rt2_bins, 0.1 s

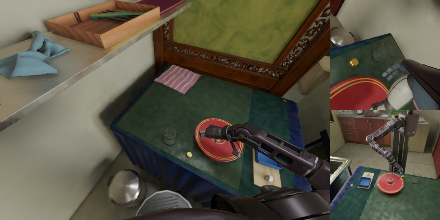R 372 -276 133, 20 -12 -97, 48 88 -1, 58, tips 12 4 104, 20 74 105, 5 75 105, -9 34 55, -18 33 49. Base. Camera 125 -15 725, 62 -9 -78, -15 -99 0

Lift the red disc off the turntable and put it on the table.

0 133 111 126 125 122 120 72 128 128 128 128 128 128 128 128 128 128 128 128 128 128 128 128 128 128
